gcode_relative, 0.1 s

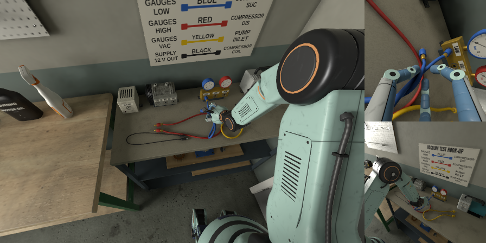R 549 78 55, 69 24 -68, 61 -71 37, 26, tips 0 -20 147, 18 10 147, -19 11 147. Base. Camera 45 214 667, 58 3 -82, 6 -100 0

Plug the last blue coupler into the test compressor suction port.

G91 G1 X0.0 Y0.0 Z0.0 A0.0 B0.0 C0.0 S26.4
